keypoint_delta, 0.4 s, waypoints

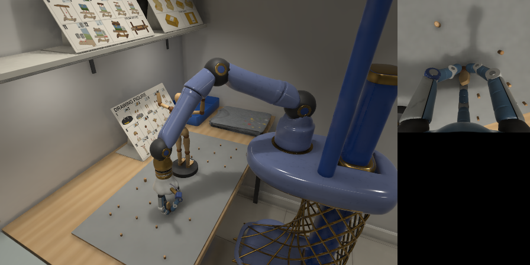R -130 687 622, 3 99 -11, -99 1 -11, 11, tips 0 -13 146, 12 7 147, -12 7 146. Base. Camera 1514, -1 50 87, 100 3 0

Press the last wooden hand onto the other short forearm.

R492368559485500494507500507t500510494i485492491m513493493
